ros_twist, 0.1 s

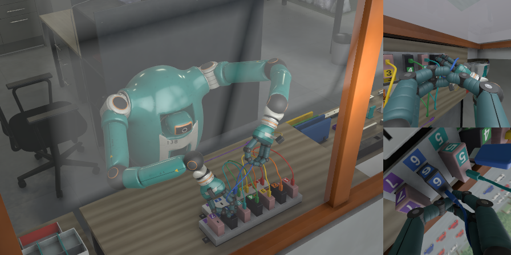R 620 -91 99, 49 29 -82, 43 74 51, 0, tips 0 2 138, 12 16 147, -12 -1 140. L 603 16 258, 24 -66 -71, -6 -74 67, 0, tips 0 7 129, 12 -3 130, -12 -2 130. Base. Camera 1536 -782 1233, -71 43 -55, 54 84 -4

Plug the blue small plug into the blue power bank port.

right_twist: {linear: {x: 0.001, y: 0.004, z: 0.025}, angular: {x: 0.00, y: 0.00, z: 0.00}}
right_gripper: {position: 0.000}
right_thumb: {thumb_x: 0.000, thumb_y: -0.045, thumb_z: 0.035}
right_index: {index_x: 0.000, index_y: 0.042, index_z: 0.030}
right_middle: {middle_x: 0.000, middle_y: 0.042, middle_z: 0.027}
left_twist: {linear: {x: 0.000, y: 0.000, z: 0.000}, angular: {x: 0.00, y: 0.00, z: 0.00}}
left_gripper: {position: 0.000}
left_thumb: {thumb_x: 0.000, thumb_y: 0.000, thumb_z: 0.000}
left_index: {index_x: 0.000, index_y: 0.000, index_z: 0.000}
left_middle: {middle_x: 0.000, middle_y: 0.000, middle_z: 0.000}
cmd_vel: {linear: {x: 0.000, y: 0.000}, angular: {z: 0.00}}
